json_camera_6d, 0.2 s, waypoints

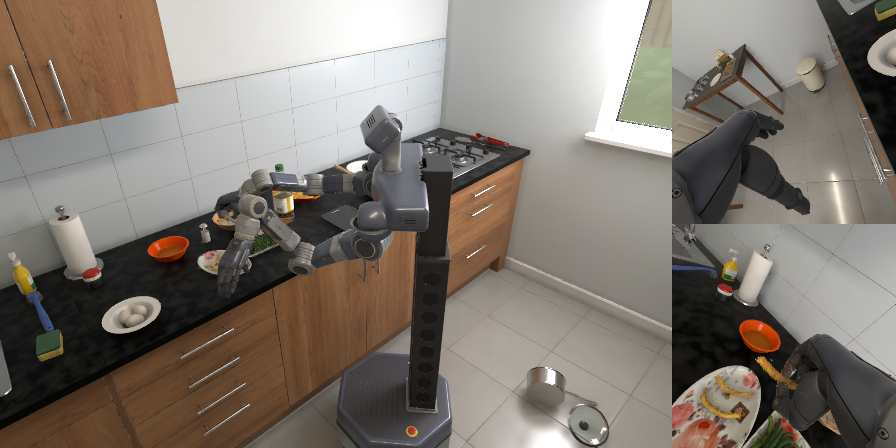R -428 -17 1672, -25 85 46, -91 -37 19, 0, tips 17 35 106, 19 54 108, 7 44 64, -10 42 57, -21 41 52. L -310 173 1320, 3 86 52, 48 -47 74, 96, tips 15 12 123, 21 -106 124, 4 -106 125, -13 -107 122, -28 -104 102. Base. Camera 982, -4 -87 -50
{"right": {"position": [-0.428, -0.017, 1.672], "rotation": [-0.330, 0.372, -0.868, -0.910, -0.370, 0.187], "gripper": 0.000, "thumb": [0.017, 0.035, 0.106], "index": [0.019, 0.054, 0.108], "middle": [0.007, 0.044, 0.064], "ring": [-0.010, 0.042, 0.057], "little": [-0.021, 0.041, 0.052]}, "left": {"position": [-0.310, 0.173, 1.320], "rotation": [-0.876, -0.228, 0.426, 0.482, -0.466, 0.742], "gripper": 0.096, "thumb": [0.015, 0.012, 0.123], "index": [0.021, -0.106, 0.124], "middle": [0.004, -0.106, 0.125], "ring": [-0.013, -0.107, 0.122], "little": [-0.028, -0.104, 0.102]}, "base": [0.000, 0.000, 0.000]}

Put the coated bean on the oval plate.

{"right": {"position": [-0.420, 0.035, 1.669], "rotation": [-0.322, 0.414, -0.852, -0.935, -0.278, 0.219], "gripper": 0.000, "thumb": [0.018, 0.039, 0.104], "index": [0.019, 0.051, 0.106], "middle": [0.007, 0.045, 0.064], "ring": [-0.011, 0.042, 0.057], "little": [-0.021, 0.041, 0.052]}, "left": {"position": [-0.310, 0.174, 1.320], "rotation": [-0.876, -0.229, 0.425, 0.482, -0.466, 0.742], "gripper": 0.096, "thumb": [0.015, 0.012, 0.123], "index": [0.021, -0.106, 0.124], "middle": [0.004, -0.106, 0.125], "ring": [-0.013, -0.107, 0.122], "little": [-0.028, -0.104, 0.102]}, "base": [0.000, 0.000, 0.000]}
